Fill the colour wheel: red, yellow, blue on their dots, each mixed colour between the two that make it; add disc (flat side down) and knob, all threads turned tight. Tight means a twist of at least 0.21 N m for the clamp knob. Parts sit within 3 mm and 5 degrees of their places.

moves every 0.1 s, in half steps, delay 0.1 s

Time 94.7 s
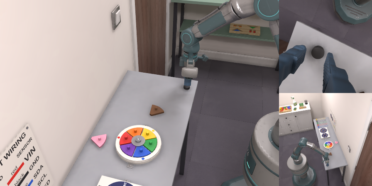C541 R551725513499600494486494401041e606600467

R500532500
R502530498
R502522498
R502516498
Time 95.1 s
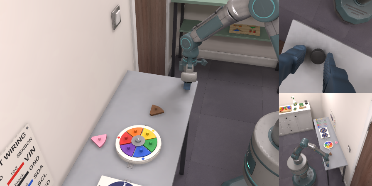C541 R551731514499600494486494401041e604602469

hold
R502502498
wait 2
R502498498500500500460
hold
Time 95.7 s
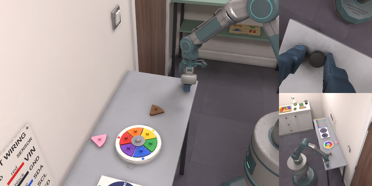C541 R551733514499600494486494401041e603603470

hold
hold
hold
hold
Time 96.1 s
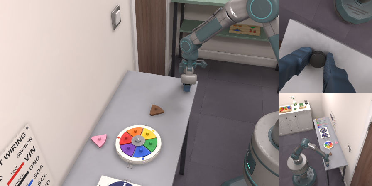C541 R551733514499600494486494401030e603603470

R502490498
R502476498
R502452498
R502426498
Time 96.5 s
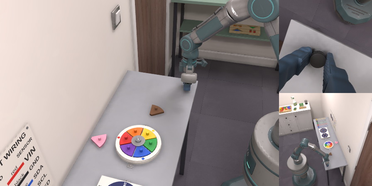C541 R551729513499600494486494401030e605602468

R494412485500492500500
R478412463500478500500
R457434433500462498500
R438464407500448498500
